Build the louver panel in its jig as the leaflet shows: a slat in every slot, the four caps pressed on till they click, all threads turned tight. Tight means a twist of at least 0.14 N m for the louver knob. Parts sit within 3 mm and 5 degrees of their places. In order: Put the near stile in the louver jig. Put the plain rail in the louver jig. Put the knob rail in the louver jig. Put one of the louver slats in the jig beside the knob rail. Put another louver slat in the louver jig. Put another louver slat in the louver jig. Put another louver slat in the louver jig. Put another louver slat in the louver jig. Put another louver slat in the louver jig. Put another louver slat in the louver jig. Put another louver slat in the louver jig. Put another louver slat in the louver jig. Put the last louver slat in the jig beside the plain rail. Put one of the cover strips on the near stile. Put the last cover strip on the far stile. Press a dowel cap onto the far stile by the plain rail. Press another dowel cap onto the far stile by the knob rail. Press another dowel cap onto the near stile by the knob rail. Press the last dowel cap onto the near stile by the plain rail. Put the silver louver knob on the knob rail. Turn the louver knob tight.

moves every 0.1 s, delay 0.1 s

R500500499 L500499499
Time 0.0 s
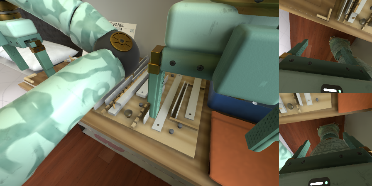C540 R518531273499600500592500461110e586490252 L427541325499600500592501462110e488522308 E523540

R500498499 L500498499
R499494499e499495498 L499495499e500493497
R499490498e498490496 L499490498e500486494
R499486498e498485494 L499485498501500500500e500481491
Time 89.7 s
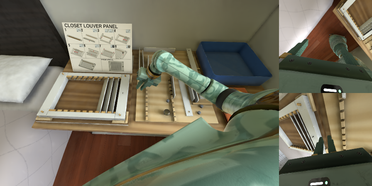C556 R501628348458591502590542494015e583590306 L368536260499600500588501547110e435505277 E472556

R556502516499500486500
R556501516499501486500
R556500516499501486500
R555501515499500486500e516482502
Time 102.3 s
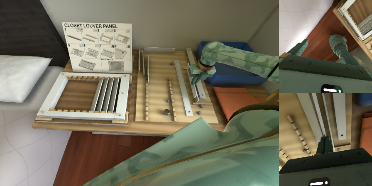C556 R575629357499600500600501495004e617556300 L368536260499600500588501547110e435505277 E472556

R450487493500500508500
R445495492501500509500
R443498491501500510500
R443499491500500510500e479533506
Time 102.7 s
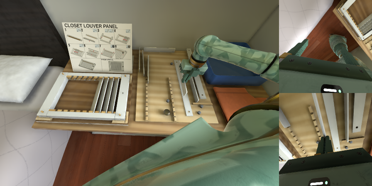C556 R556622354488599500599512495004e614560303 L368536260499600500588501547110e435505277 E472556

R443499491500501510500e476533506
R443499491501500510500e474530507
R443499491501500510500e472528507
R443499491501500510500e470527506
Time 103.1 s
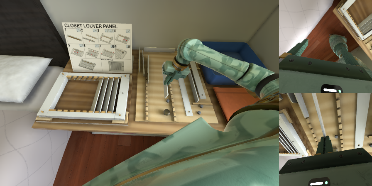C556 R531622350474597501597526495004e603573306 L368536260499600500588501547110e435505277 E472556

R443498491501500510500e468525505
R444498491501500510500e466524504
R444498491500500510500e464523502
R444499491500500510500e463522500
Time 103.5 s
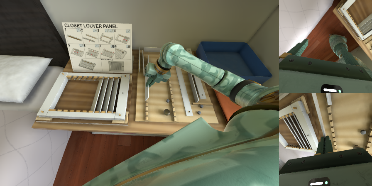C556 R506621346461592501592539495004e589584309 L368536260499600500588501547110e435505277 E472556

R444499491501500510500e462520499
R444498491501501510500e461518497
R444499491501501509500e460516495
R444499491501500510500e460514494
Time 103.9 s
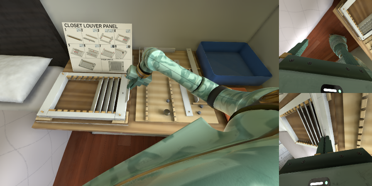C556 R482621343449586501586551495004e572593309 L368536260499600500588501547110e435505277 E472556

R444498492501500510500e460513492
R445498492501500510500
R445499491501500510500
R447501491501501509500
